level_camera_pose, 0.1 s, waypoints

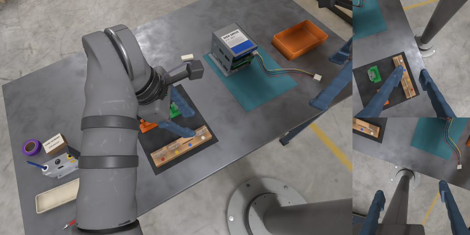R 304 403 272, 0 100 0, 54 0 84, 124. L -12 460 208, 40 92 -2, -3 -1 -100, 38. Camera 709, -7 90 43, 100 8 0
R576601318500600500554500584124 L497615302540592498497499400038

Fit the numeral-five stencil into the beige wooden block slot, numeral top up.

L490627317551585509516501401037
